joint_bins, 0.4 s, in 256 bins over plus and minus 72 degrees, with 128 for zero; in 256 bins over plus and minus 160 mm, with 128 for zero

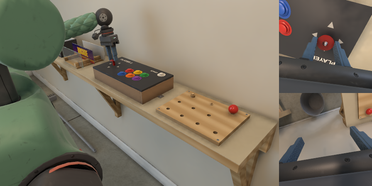R joints 138 57 -111 106 -60 102 -132, 657 -338 320, 0 0 -100, 0 100 0, 110. L joints 129 87 -114 116 107 -97 35, 575 538 109, 1 -17 -98, -7 98 -17, 39. Torso joints 482. Camera 60 -426 491, 50 72 -49, 80 -60 -7

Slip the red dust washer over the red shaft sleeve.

128 128 128 128 128 128 128 255 127 128 128 129 126 128 129 70 128
